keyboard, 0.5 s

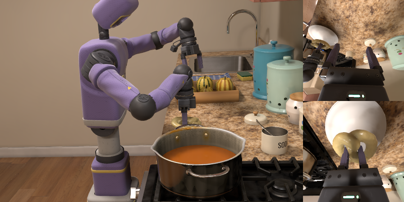R 87 495 1267, 0 100 0, 8 0 100, 22. L 152 363 1546, 14 97 -22, 84 0 55, 68. Camera 591, -2 31 95, 100 7 0

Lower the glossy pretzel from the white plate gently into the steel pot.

R> r47 x1
